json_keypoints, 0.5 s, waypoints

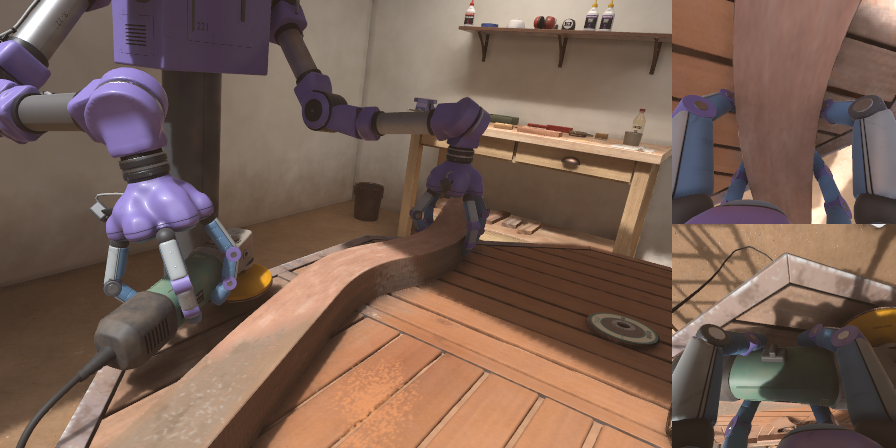R 571 -482 65, 27 12 -95, 53 81 26, 66, tips 0 -45 176, 42 -4 177, -2 41 176, -42 4 176. L 680 180 40, 0 0 -100, -57 -82 0, 116, tips 0 63 178, 74 -3 179, 5 -73 179, -59 5 178. Camera 1076 -898 398, -52 80 -30, 82 57 9
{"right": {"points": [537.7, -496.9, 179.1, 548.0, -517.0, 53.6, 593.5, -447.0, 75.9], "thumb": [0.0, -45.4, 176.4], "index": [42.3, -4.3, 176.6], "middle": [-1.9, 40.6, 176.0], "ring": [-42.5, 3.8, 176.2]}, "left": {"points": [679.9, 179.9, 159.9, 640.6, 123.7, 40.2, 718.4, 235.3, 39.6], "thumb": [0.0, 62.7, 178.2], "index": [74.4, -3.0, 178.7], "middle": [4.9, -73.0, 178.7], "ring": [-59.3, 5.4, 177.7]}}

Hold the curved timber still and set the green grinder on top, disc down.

{"right": {"points": [536.8, -497.2, 249.2, 551.0, -511.2, 125.6, 588.7, -453.2, 144.1], "thumb": [0.0, -31.6, 172.1], "index": [23.3, 0.7, 168.6], "middle": [0.0, 23.8, 168.9], "ring": [-25.0, -0.2, 169.2]}, "left": {"points": [680.3, 180.8, 161.1, 646.1, 130.1, 41.3, 713.9, 230.9, 40.8], "thumb": [0.0, 42.8, 173.6], "index": [41.0, 11.7, 172.2], "middle": [-7.6, -43.9, 173.7], "ring": [-34.3, -12.2, 170.7]}}
